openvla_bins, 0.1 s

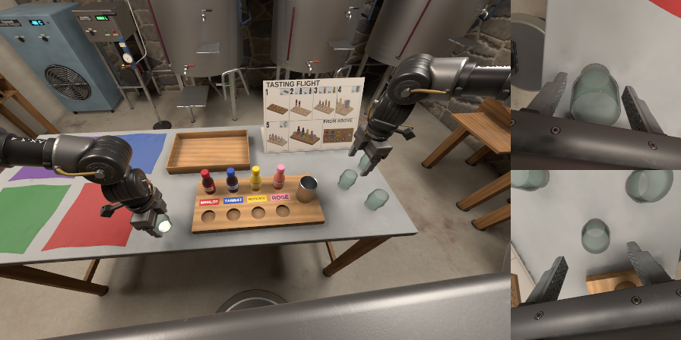R 349 -25 637, 0 64 77, 11 76 -63, 80. L -306 168 607, 0 63 77, -12 -77 63, 74. Base. Camera 618, 0 -63 -77

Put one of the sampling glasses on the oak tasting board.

128 128 128 128 128 128 185 128 129 128 128 128 128 164 128 128 128
